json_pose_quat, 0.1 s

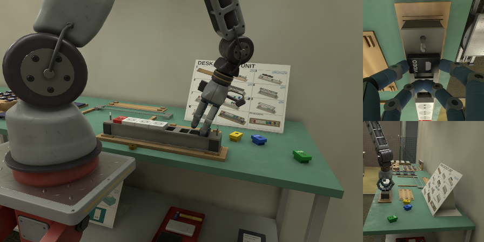R 627 -226 86, -1 33 -94, -100 0 0, 42, tips 18 -28 146, 18 30 146, -18 4 147, -18 -6 147. Base. Camera -65 -368 322, 91 27 -30, 30 -95 4
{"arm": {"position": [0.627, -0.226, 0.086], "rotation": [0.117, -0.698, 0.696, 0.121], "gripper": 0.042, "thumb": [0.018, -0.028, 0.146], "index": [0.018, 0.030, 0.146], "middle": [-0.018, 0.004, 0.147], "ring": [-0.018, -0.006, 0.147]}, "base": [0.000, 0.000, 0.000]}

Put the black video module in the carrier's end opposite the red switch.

{"arm": {"position": [0.627, -0.226, 0.085], "gripper": 0.044, "thumb": [0.018, -0.029, 0.146], "index": [0.018, 0.031, 0.146], "middle": [-0.018, 0.005, 0.147], "ring": [-0.018, -0.007, 0.147]}}
